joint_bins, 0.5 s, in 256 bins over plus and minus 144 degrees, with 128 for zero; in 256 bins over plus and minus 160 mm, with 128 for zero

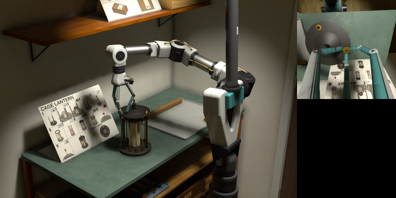R joints 110 3 -93 67 -70 95 -170, 514 149 237, -9 1 -100, 56 82 -4, 22, tips 0 -20 198, 17 11 200, -11 7 200. Torso joints 298. Base. Camera -777 1592 1108, 57 -73 -38, -79 -61 0

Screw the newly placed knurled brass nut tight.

129 129 128 133 126 125 132 46 128 127 129 130 129 128 121 132 128 128 128 128 128
